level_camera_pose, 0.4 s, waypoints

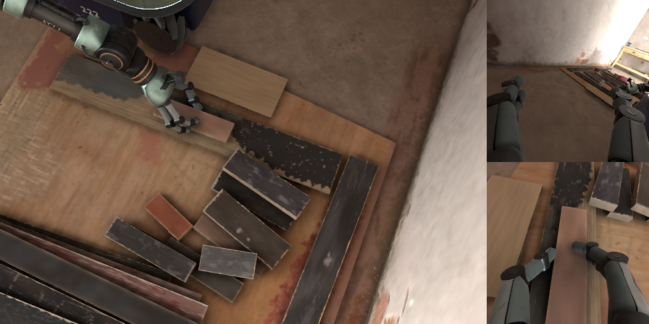R -80 1044 485, 62 73 -28, -24 -16 -96, 32, tips 0 -26 146, 12 14 144, -12 33 147. L 237 909 1007, 22 7 -97, -92 -32 -23, 126, tips 0 75 145, 12 -74 147, -12 -74 147. Camera 1085, 3 94 33, 100 -3 0
R480761371562573472476484404032t500500500i500500500m500500500 L559727502522507403408468477126t500500500i500500500m500500500

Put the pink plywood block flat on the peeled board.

R480760371562573472476484404037t500497500i500503500m500503500
